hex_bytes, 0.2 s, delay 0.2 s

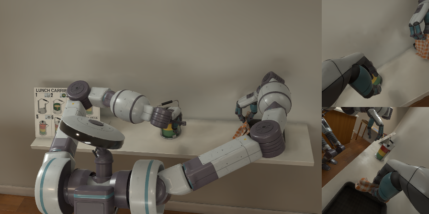R 313 1150 1480, -3 100 0, -97 -3 23, 0, tips 22 48 151, 29 67 154, 6 67 153. L -46 1104 1412, 7 97 25, -22 26 -94, 30, tips 22 -33 154, 30 -83 155, 6 -83 155. Base. Camera 1270, -7 57 82, 99 12 0

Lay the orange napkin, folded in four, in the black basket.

8056CF8927E28087F3FFF800800800800800800800800800800800800800800800BE0800800800800800800800800800800800800
